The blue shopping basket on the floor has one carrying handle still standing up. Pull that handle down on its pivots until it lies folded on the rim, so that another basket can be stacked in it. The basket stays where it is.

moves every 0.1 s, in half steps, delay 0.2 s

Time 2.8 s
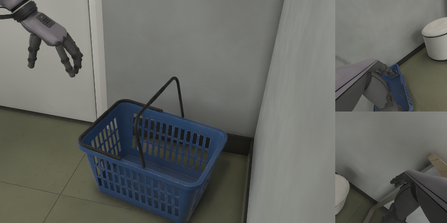C535 R467589272500600500598500478096t515488623i526605624m505606625r484606622l460602603e382587301 L433632478500600500402500522096t515512623i526395624m505394625r484394622l460398603e345569532

hold
B503503498
B511509494
B521519488
B532528483
B540535478
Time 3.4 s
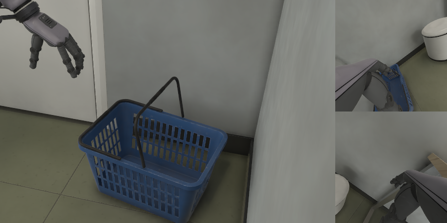C535 R468589272500600500597500477096t515488623i526605624m505606625r484606622l460602603e385587303 L438633479500600500403500523096t515512623i526395624m505394625r484394622l460398603e352569535

B546539475
B548541474
B547540475
B544537476
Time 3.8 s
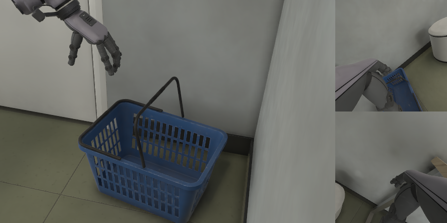C535 R481589276500600500595500470096t515488623i526605624m505606625r484606622l460602603e399587312 L465632484500600500405500530096t515512623i526395624m505394625r484394622l460398603e382569545

B538532479
B529525484
B518516490
B508507495
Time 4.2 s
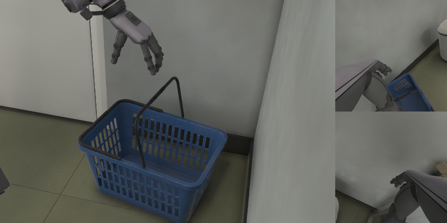C535 R493589278500600500593500464096t515488623i526605624m505606625r484606622l460602603e412587319 L490632487500600500407500536096t515512623i526395624m505394625r484394622l460398603e409569553

hold
hold
hold
hold
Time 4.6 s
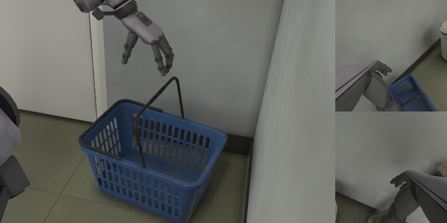C535 R493589277500600500593500463096t515488623i526605624m505606625r484606622l460602603e413587320 L491632486500600500407500537096t515512623i526395624m505394625r484394622l460398603e413569553

hold
hold
hold
L502512506502500499500t500499501i500501501m500502500r500502500l500501501
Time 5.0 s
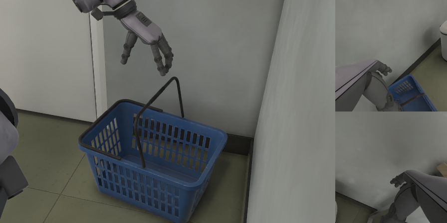C535 R493589277500600500593500463096t515488623i526605624m505606625r484606622l460602603e413587320 L492632486500600500407500537096t515512623i526395624m505394625r484394622l460398603e413569553

L507524517508502498500t500495501i500505501m500505500r500505500l501504502
L513546531513504494500t500492501i499508501m500508500r501508500l501506503
L519566542517506493500t500490501i499509500m500510500r501510500l502507503
L519576549519506492500t500490500i500506499m500511500r501511500l501506503
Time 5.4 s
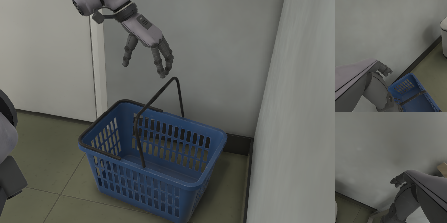C535 R493589277500600500593500463096t515488623i526605624m505606625r484606622l460602603e413587320 L494639491503600507408500538088t515506624i525404627m505400625r484400622l461403606e409574550

L518570547518506490500t500489500m500511500r501511500l501506502
L515554535515506494500t500489500i500504499m500511500r501511500l501506502
L509532522509504495500t500489500i499507499m500511500r501511500l502508502
L505514509t500489500i499509500m500511500r501511500l502509501
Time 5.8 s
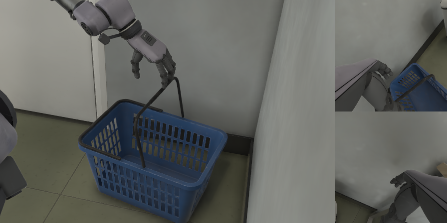C535 R493589277500600500593500463096t515488623i526605624m505606625r484606622l460602603e413587320 L497652500508598518409500543065t515492624i524410626m505414625r486414622l463411609e403583541

L501504504502500499500t500489500i499510500m500511500r501511500l502510500
Lt500490500i499510500m500505500r500505500l502510500
Lt500498500i499511500m500505500r500505500l501504500
Lt500498500i500505500m500504500l501505500
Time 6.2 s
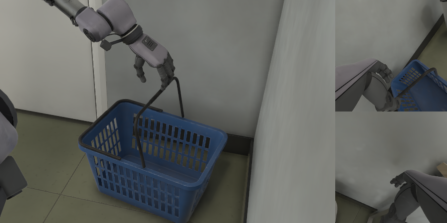C535 R493589277500600500593500463096t515488623i526605624m505606625r484606622l460602603e413587320 L498653501509598519410500543041t515480625i523423625m505425625r487425622l466423609e403584540

Lt500502500m500501500l501504500
Lt500495499i500502499m500501499r500505500l501507500
L500508500t500498500i500504500m500503500r500503500l500501500
L500520500t500496500i500505500m500505500r500505500l501503500
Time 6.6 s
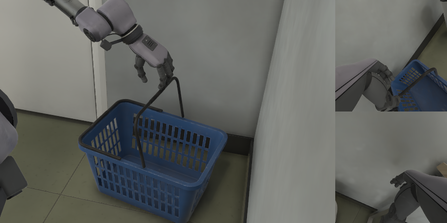C535 R493589277500600500593500463096t515488623i526605624m505606625r484606622l460602603e413587320 L498653501509598519410500543038t515480624i523427625m505427625r487429622l467428609e403584540

L500536500t500496500r500505500l501505500
L498548499t500496500i500505500m500505500r500505500l501505500
L498550499t500496500i500505500m500505500r500505500l501505500
L499548498t500496500i500505500m500505500r500505500l501505500
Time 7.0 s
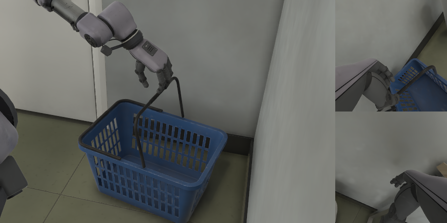C535 R493589277500600500593500463096t515488623i526605624m505606625r484606622l460602603e413587320 L498660501509598519410500543027t515475624i522432625m505433625r488435622l468433609e401589535

L500536500t500496500i500505500m500505500r500505500l501505500
L501520502t500496500i500505500m500505500r500505500l501505500
L501508502t500496500i500505500m500505500r500505500l501505500
Lt500496500i500505500m500505500r500505500l501505500
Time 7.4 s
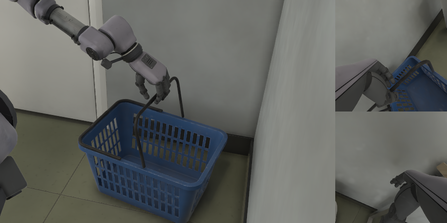C535 R493589277500600500593500463096t515488623i526605624m505606625r484606622l460602603e413587320 L498668501509598519410500543015t515470624i522439625m505440625r488442622l469439609e400594529

Lt500496500i499505500m500505500r500506500l501506500
Lt500495500i499506500m500500499r500505500l501506500
Lt500495500i500500499m500499500r500502500
Lt500495500i500499499r500500499
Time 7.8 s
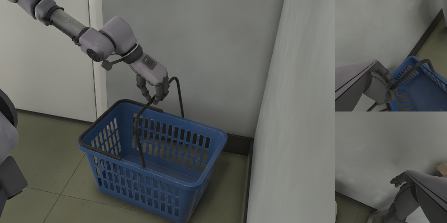C535 R493589277500600500593500463096t515488623i526605624m505606625r484606622l460602603e413587320 L498668501509598519410500543007t515465625i521444626m505443625r489447622l471446610e400594528

Lt500497499i500505499m500502500r500502499l500502500
Lt500496498i499508498m500503499
Lr500503499
Lt500495498m500503499r500503499l500502500
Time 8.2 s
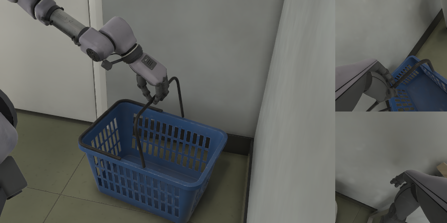C535 R493589277500600500593500463096t515488623i526605624m505606625r484606622l460602603e413587320 L498668501509598519410500543006t515464624i521444626m505443625r489446622l471448610e400594528

Li500506499m500502500
hold
hold
L504500499
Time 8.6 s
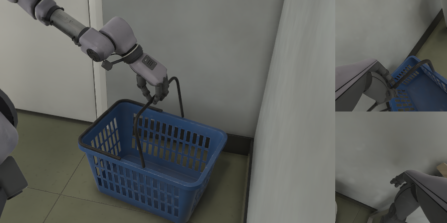C535 R493589277500600500593500463096t515488623i526605624m505606625r484606622l460602603e413587320 L498668501509598519410500543005t515464624i521445626m505444626r489447622l471450610e400594528

L515498494
L535496483
L557496475
L573502466
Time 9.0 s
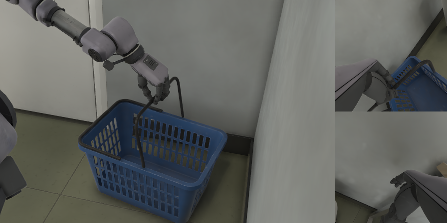C535 R493589278500600500593500463096t515488623i526605624m505606625r484606622l460602603e413587320 L501667499509598519410500543005t515465624i521446626m505445625r489448622l471450610e402596526

L583510463
L584524461
L581534464
L573544466t502494499i500504498
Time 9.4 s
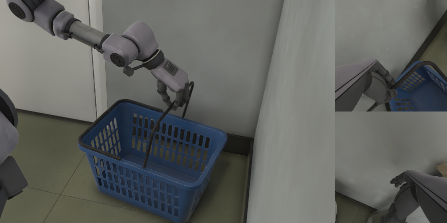C535 R493589277500600500593500463096t515488623i526605624m505606625r484606622l460602603e413587320 L520670490509598519410500543004t514464624i521446626m505444626r489446623l471450610e415606514

L570554469
L564564471
L559570472
L548576478t503496499m500504498r500506497
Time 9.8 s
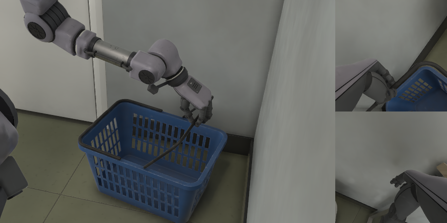C535 R493589277500600500593500463096t515488623i526605624m505606625r484606622l460602603e413587320 L533680484508598519410499543005t514463624i521444626m505442627r488444623l471450610e431611499

L540578482
L530576487t502494499r500503499
L520570490
L511558495t501493498i500502499m500501499
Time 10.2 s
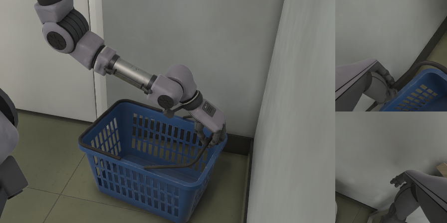C535 R493589277500600500593500463096t515488623i526605624m505606625r484606622l460602603e413587320 L542696480508598519410499543004t516465624i521447625m505445625r489445622l471450610e445611487

L506542498r500505498
L502528499
L500516500
Lt500495499i500502500r500504498
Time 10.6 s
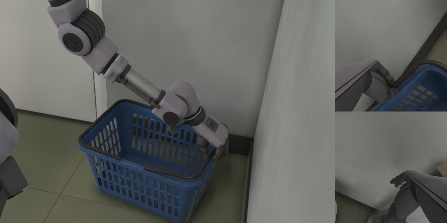C535 R493589277500600500593500463096t515488623i526605624m505606625r484606622l460602603e413587320 L544705479509598519410500543003t516464624i521447625m505444625r489445623l471450610e455608481

hold
hold
hold
hold
hold
